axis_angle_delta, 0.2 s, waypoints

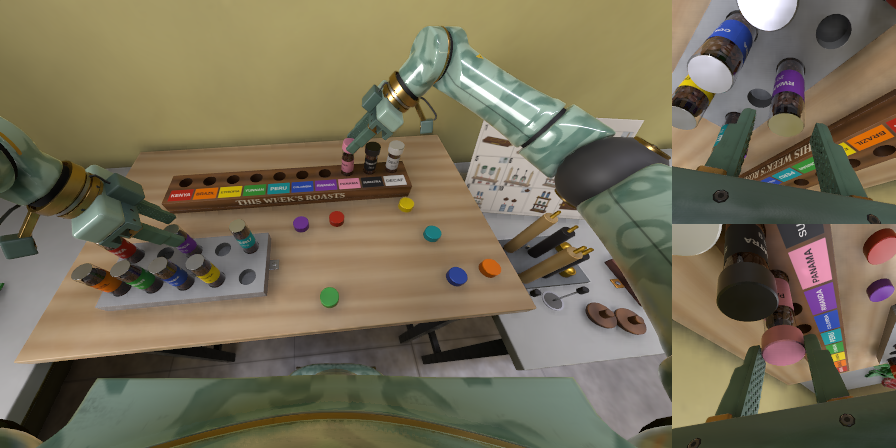R 603 -40 133, 5 60 -80, -100 8 0, 35. L 378 294 117, 20 -28 -94, 82 58 0, 49. Base. Head 0 56. Camera 162 0 451, 56 0 -83, 0 -100 0

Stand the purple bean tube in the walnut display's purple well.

right position: 0.1 0.6 -0.3; rotation: -1.00 0.01 0.01 1.7; gripper: 2.4
left position: 0.0 0.1 -2.2; rotation: 0.20 -0.56 0.81 0.1
